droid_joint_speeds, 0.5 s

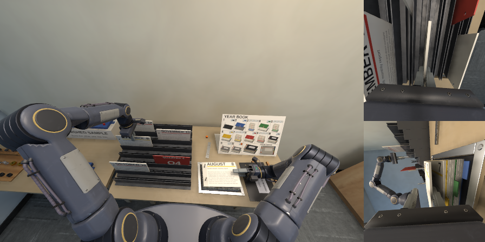R joints 43 64 -11 81 41 94 106, 369 -294 867, 0 99 -15, 0 -15 -99, 37. L joints 16 30 8 92 -28 58 -85, 489 321 1000, 0 0 -100, -100 1 0, 5. Torso joints 577. Base. Camera 55 4 1594, 71 4 -70, 5 -100 0

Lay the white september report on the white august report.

[0.12, 0.01, -0.01, -0.27, -0.07, 0.24, -0.02, 0.75, -0.06, -0.22, 0.06, -0.13, 0.09, 0.35, -0.06, 1.00, 0.000, 0.000, 0.000, 0.000]
